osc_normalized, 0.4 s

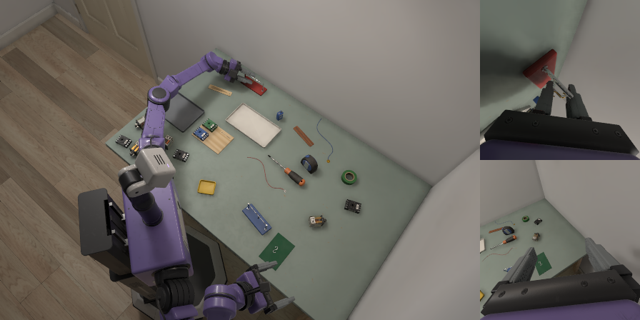R 376 -310 356, 82 11 -56, 17 -98 5, 94. L 569 657 50, 85 -37 -37, 50 36 79, 27. Base. Camera 219 -447 1415, 12 45 -89, 97 -25 1

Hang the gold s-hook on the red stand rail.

[0.000, 0.000, 0.000, 0.000, 0.000, 0.000, -1.00, 0.000, 0.000, 0.000, 0.000, 0.000, 0.000, 0.02, 0.000, 0.000, 0.000]
